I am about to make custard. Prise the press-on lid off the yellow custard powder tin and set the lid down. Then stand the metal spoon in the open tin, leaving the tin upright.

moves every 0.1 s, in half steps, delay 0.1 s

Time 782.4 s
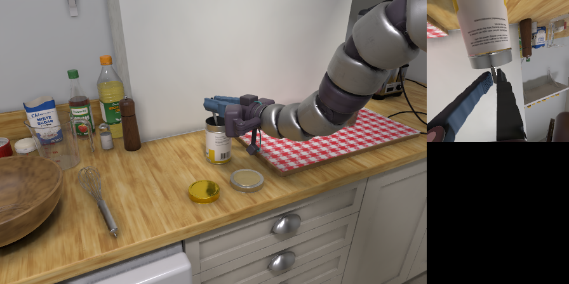C527 R495582468434510574425500433021e563525379

hold
hold
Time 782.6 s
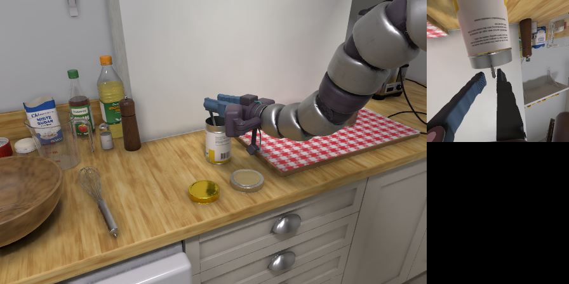C527 R495582468434510574425500433032e563525379

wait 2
R507492487500500500504
R514486476
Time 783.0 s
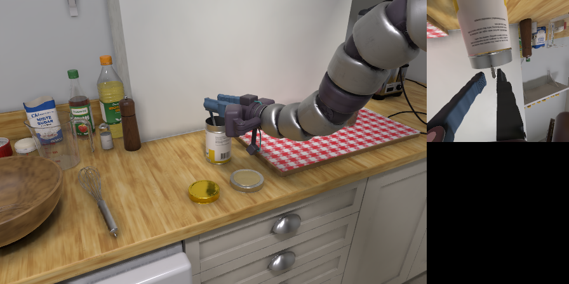C527 R496582468434510574425500433032e563525379

R526478461498500498500
R539470450495500494540
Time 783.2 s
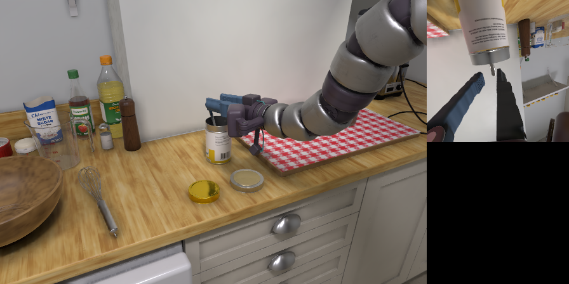C527 R497581465434511574426500433036e563524377

R548460443489502489540
R554462440480502484540
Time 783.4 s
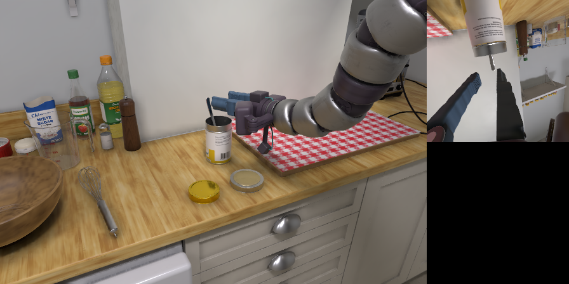C527 R503578459434515573426500433055e564518372

R552458442476500480540
R551460447476500478531
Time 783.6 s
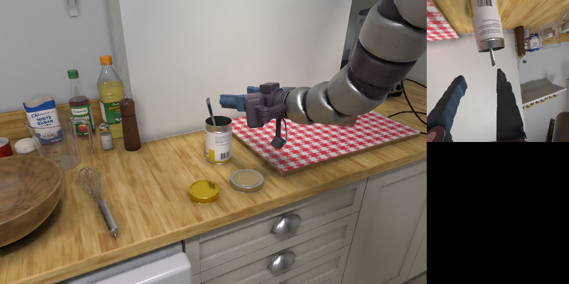C527 R509574453435525572426500433093e567508365

R538468460482502482500
R523480473487502487500
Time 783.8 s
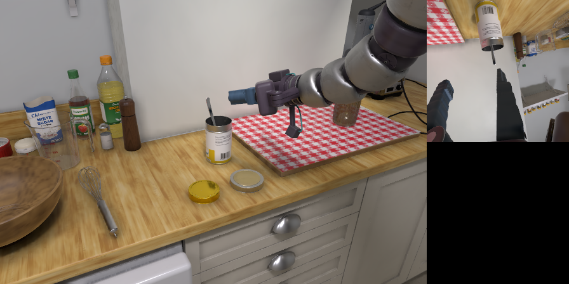C527 R514570448437535570426500433116e572497360

R512490485
R505494493498500496500
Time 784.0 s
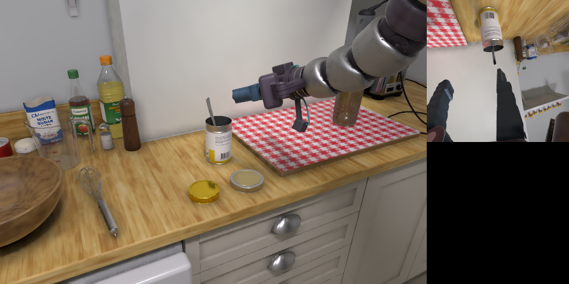C527 R515569446439539569425500434116e575491357

R502496498
hold
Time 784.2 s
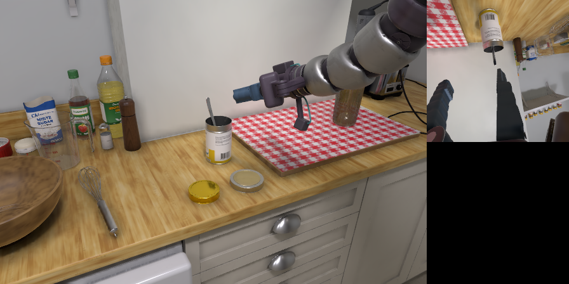C527 R515568445439540568425500433116e576490357

hold
hold
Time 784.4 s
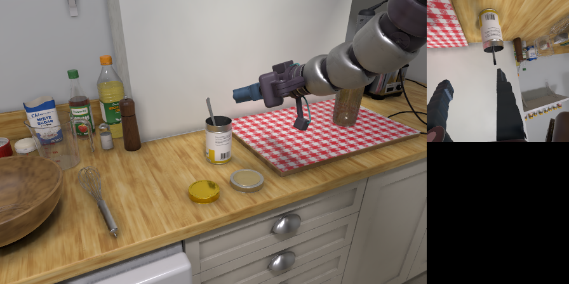C527 R515569445439540568425500434116e576490357

hold
hold
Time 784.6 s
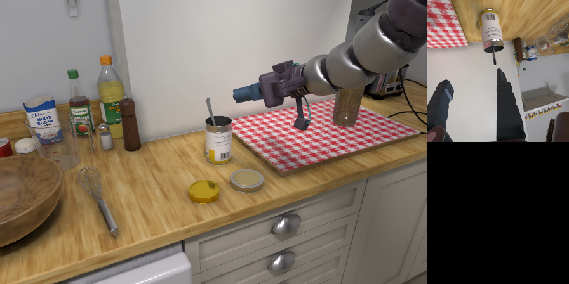C527 R516568445439540568425500434116e576490357

hold
hold
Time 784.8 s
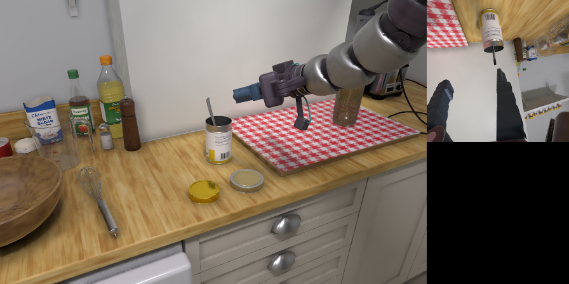C527 R516569445439540568425500434116e576490357

hold
hold
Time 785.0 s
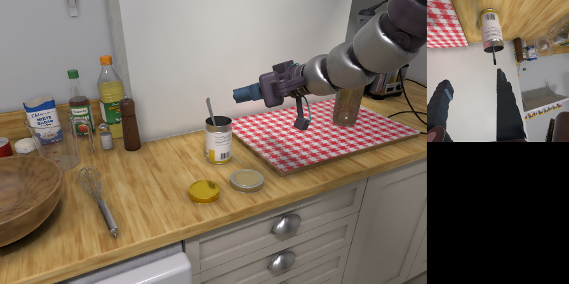C527 R516568445439540568425500434116e576490357

done
